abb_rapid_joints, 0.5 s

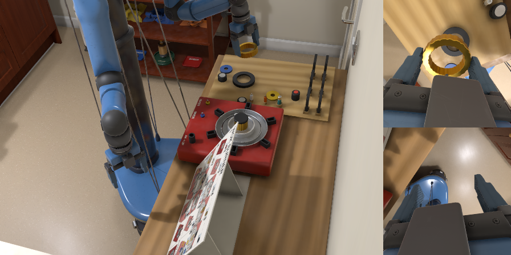R joints 40 11 103 0 -111 -20, 402 -487 146, 4 -3 -100, -34 -94 2, 94. L joints 4 -10 132 0 -111 -23, 381 237 172, 17 2 -98, -31 -95 -7, 83. Torso joints 838. Base. Camera 1166 -1031 1259, -46 52 -71, 80 60 -8
T_ROB_R: MoveAbsJ [40.0,10.9,103.4,-0.1,-111.3,-20.3], vmax, fine, tool0;
T_ROB_R: g_MoveTo 94.0;
T_ROB_L: MoveAbsJ [3.9,-10.1,131.5,-0.4,-111.4,-22.8], vmax, fine, tool0;
T_ROB_L: g_MoveTo 83.2;
Set_torso [837.6];
Set_base [0.0,0.0,0.0];

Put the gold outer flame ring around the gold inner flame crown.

T_ROB_R: MoveAbsJ [40.1,10.9,103.4,-0.1,-111.3,-20.3], vmax, fine, tool0;
T_ROB_L: MoveAbsJ [-16.8,4.0,118.5,-0.4,-111.8,-7.5], vmax, fine, tool0;
T_ROB_L: g_MoveTo 73.2;
Set_base [0.2,-0.1,0.0];
